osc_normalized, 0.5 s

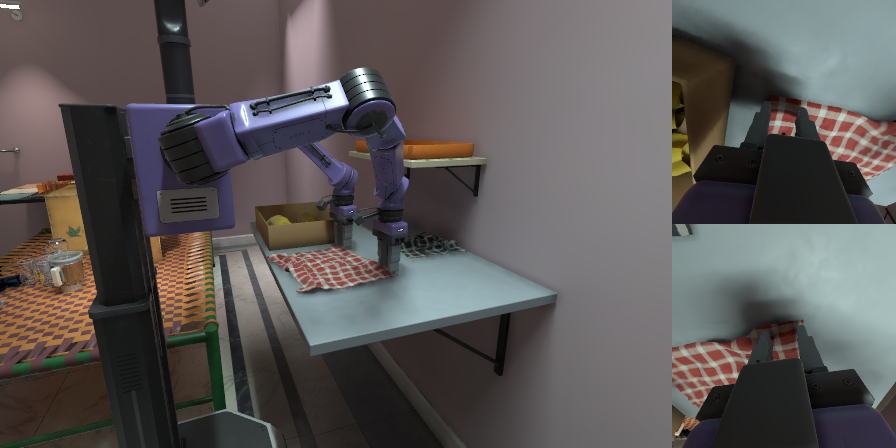R 523 -108 833, 0 0 -100, 7 -100 0, 37. L 490 127 832, 0 0 -100, 15 -99 0, 37. Base. Camera 57 -903 1191, 36 90 -26, 93 -37 -1

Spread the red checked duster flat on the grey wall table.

[0.006, -0.009, -0.085, 0.000, 0.000, 0.000, 0.20, -0.002, -0.013, -0.086, 0.000, 0.000, 0.000, 0.21, 0.000, 0.000, 0.000]
